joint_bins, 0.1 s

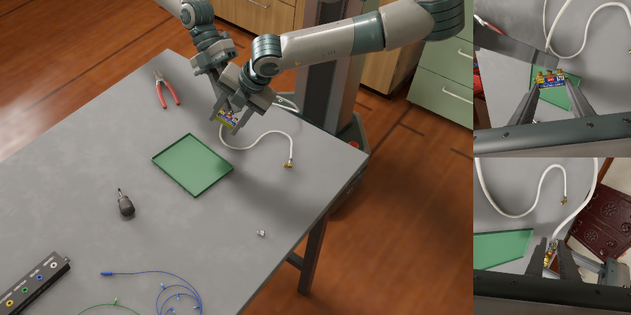R joints 79 19 -88 103 -117 41 -96, 621 175 136, 26 73 -63, -24 68 69, 22. L joints 109 43 -119 97 113 -51 63, 670 195 140, 14 -38 -92, -31 86 -40, 54. Torso joints 666. Camera 1288 821 1020, -48 -45 -76, -69 72 0

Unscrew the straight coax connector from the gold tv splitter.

122 131 130 126 135 115 121 45 121 136 133 129 136 138 115 88 128
